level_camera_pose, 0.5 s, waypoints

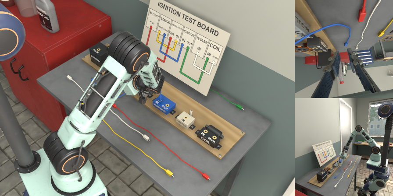R -144 1037 1044, -62 55 56, -61 11 -79, 24. Base. Camera 1123, 0 74 68, 100 0 0
R464759511438555556439511421024 B500500500

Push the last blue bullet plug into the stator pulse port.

R461765512437546563430501429024
